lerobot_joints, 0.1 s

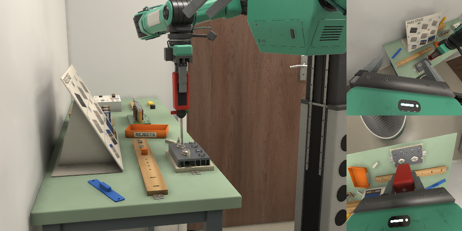R joints 75 15 -83 99 -103 95 -81, 517 33 221, -1 0 -100, 28 96 0, 42. L joints 44 55 -17 108 -90 79 -18, 613 310 422, 45 -61 -65, -80 -60 0, 110. Torso joints 801. Base. Camera 1067 1077 388, -44 -87 -21, -89 45 -1
{"right_j1.pos": 75.2, "right_j2.pos": 14.8, "right_j3.pos": -83.1, "right_j4.pos": 99.1, "right_j5.pos": -103.1, "right_j6.pos": 95.0, "right_j7.pos": -80.7, "right_grip.pos": 38, "left_j1.pos": 44.1, "left_j2.pos": 55.5, "left_j3.pos": -17.5, "left_j4.pos": 108.4, "left_j5.pos": -90.1, "left_j6.pos": 79.2, "left_j7.pos": -17.7, "left_grip.pos": 100, "t1.pos": 800.6, "forward.pos": 0.0, "left.pos": 0.0, "turn_left.pos": 0.0}

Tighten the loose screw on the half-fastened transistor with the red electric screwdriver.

{"right_j1.pos": 75.0, "right_j2.pos": 14.9, "right_j3.pos": -83.3, "right_j4.pos": 99.0, "right_j5.pos": -103.3, "right_j6.pos": 94.8, "right_j7.pos": -80.8, "right_grip.pos": 29, "left_j1.pos": 44.1, "left_j2.pos": 55.4, "left_j3.pos": -17.5, "left_j4.pos": 108.3, "left_j5.pos": -90.2, "left_j6.pos": 79.2, "left_j7.pos": -17.8, "left_grip.pos": 100, "t1.pos": 800.6, "forward.pos": -0.1, "left.pos": 0.2, "turn_left.pos": 0.0}
